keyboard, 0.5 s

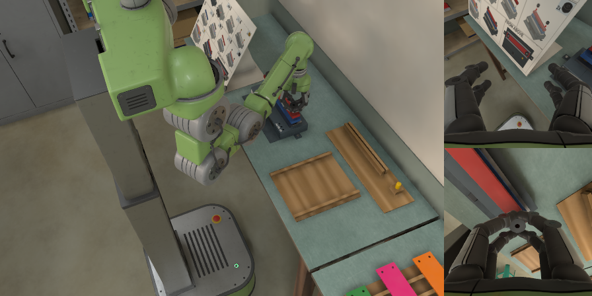R 168 1027 989, 0 100 0, 96 0 -27, 0, tips 19 -7 145, 18 6 145, -18 6 145, -18 -7 145. L -127 1044 1159, 25 62 75, 95 0 -32, 101, tips 18 59 146, 18 -58 147, -18 -58 146, -18 59 147. Base. Camera 1999, -6 78 62, 100 8 0

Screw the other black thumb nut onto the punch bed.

R> d1 f8 s1 middle 0 1 1
